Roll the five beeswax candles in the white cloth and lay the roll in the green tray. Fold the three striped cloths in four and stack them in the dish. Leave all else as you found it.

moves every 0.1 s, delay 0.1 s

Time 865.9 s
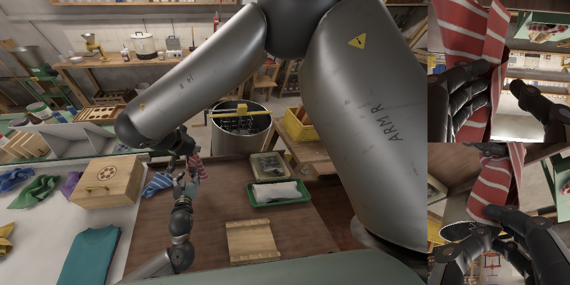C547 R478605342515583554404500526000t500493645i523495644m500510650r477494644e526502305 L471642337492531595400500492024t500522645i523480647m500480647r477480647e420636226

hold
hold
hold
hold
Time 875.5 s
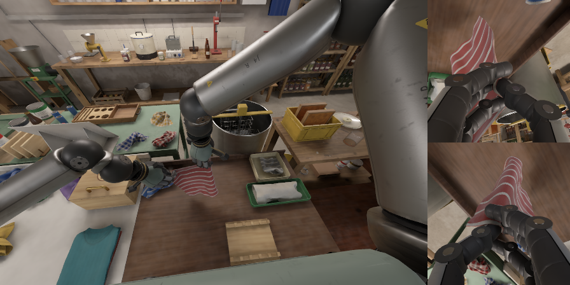C547 R492616334503599516461515409000t500494645i523495644m500510650r477494644e550499310 L455630328534587537450483585000t500506645i523505644m500491650r477505644e369579265

R504505496496488496500 L498493498494509505500e503482517
R504505496496488496500 L498493498494509505500e504483517
R503505497496488497500 L498493498495509505500e504482516
R503506497496488497500 L498493498495509505500e505481516
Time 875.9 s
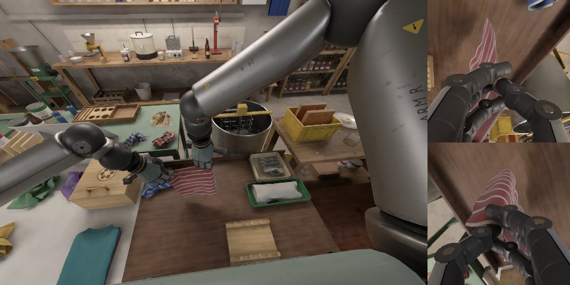C547 R493618333506599510479511403000t500494645i523495644m500510650r477494644e547500310 L453628327532591524463488592000t500506645i523505644m500491650r477504644e371571271

R503506496496489496500 L498493497494509505500e506481516
R502505496496489496500 L499493497494509504500e507480516
R502505496496488497500 L499493498494509504500e507482515
R503505497496489497500 L499493498495508504500e508482515
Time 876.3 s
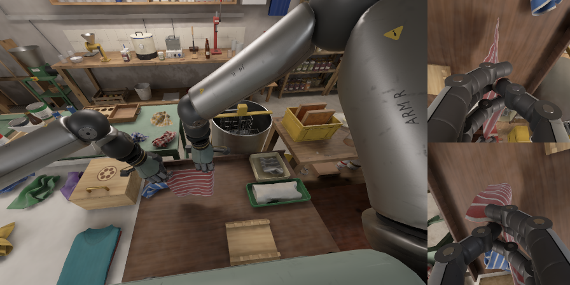C547 R494621332510599505498505400000t500494645i523495644m500510650r477494644e544501310 L452625326529595512477495597000t500506645i523505644m500490650r477504644e373563278

R503505497497491497500 L499494498496507504500e507483512
R502503497498493498500 L499495498497505503500e506486510
R502502498498495499500e498506504 L500496498498503502500e504490506
R502501498499498499500 L500498498e503496505
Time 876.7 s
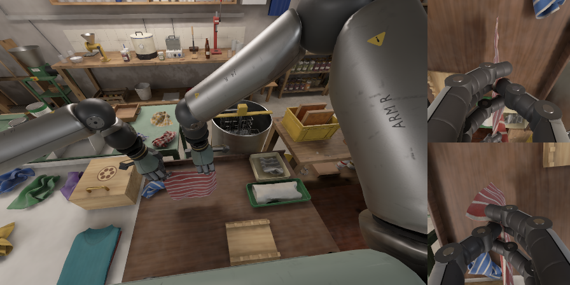C547 R494623331513599502511501401000t500494645i523495644m500510650r477494644e541503310 L451623325525597504487499599000t500506645i523505644m500490650r477503645e375556281

Le501498502
hold
hold
hold
